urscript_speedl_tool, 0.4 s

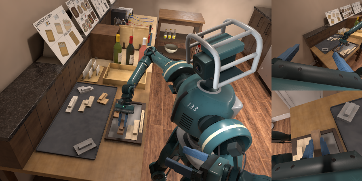R -11 888 807, -11 76 -64, -99 0 16, 22. L 162 485 333, -78 24 58, 62 43 66, 110. Base. Camera 982, 5 61 79, 100 -8 0

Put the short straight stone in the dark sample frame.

speedl(in_tool([-0.042, -0.021, 0.029, 0.06, 0.01, -0.04]), a=5) # right
rq_move(255) # right
speedl(in_tool([0.000, 0.000, 0.000, 0.00, 0.00, 0.00]), a=5) # left
rq_move(0) # left
set_base([0.000, 0.000, 0.000])
